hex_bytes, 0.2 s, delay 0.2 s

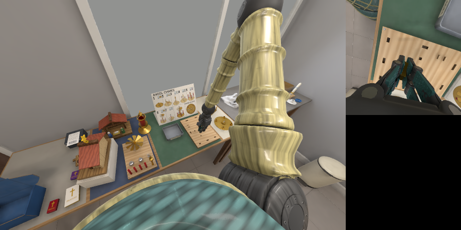R 231 742 558, -1 100 0, -42 0 91, 7. Base. Camera 825, 0 72 70, 100 0 0

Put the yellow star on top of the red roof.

A1A927671800800800FFF800800800
